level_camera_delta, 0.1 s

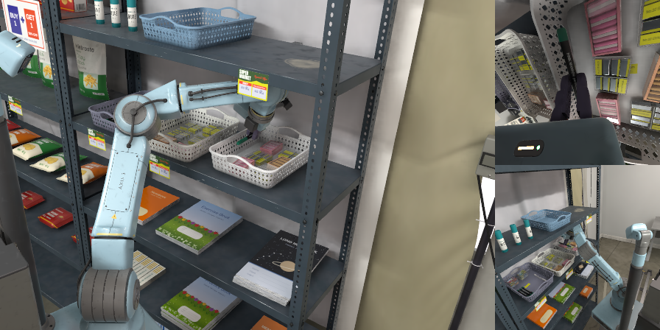R 43 506 1186, -14 86 49, 75 42 -52, 9. Base. Camera 574, 2 45 89, 100 -5 0

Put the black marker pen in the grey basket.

R480475516518498523491 B500500500
